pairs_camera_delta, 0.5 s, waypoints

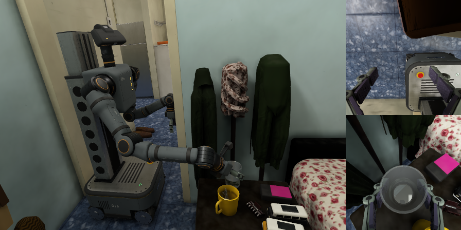R 265 250 810, 66 44 62, 57 24 -78, 65. L 3 101 1353, 9 92 37, -17 38 -91, 106. Camera 1060, -10 -93 -37

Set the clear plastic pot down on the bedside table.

R: position x=+3 y=+27 z=+13 rotation rx=+0.0 ry=+0.4 rz=+0.2 grip=-17 | L: position x=+0 y=+0 z=+0 rotation rx=-0.1 ry=+0.0 rz=+0.0
